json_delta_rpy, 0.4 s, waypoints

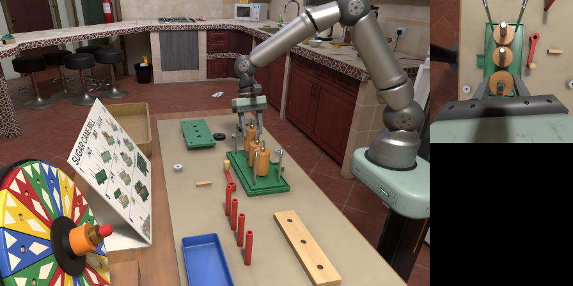R 506 -135 142, -4 34 -94, 99 13 0, 49. Base. Camera 848 803 592, -20 -87 -45, -98 22 1

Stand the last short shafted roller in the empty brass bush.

{"arm": {"position": {"x": 0.0, "y": 0.0, "z": -4.0}, "rotation": {"roll": -0.1, "pitch": -0.1, "yaw": 0.0}, "grip": 0.35}}
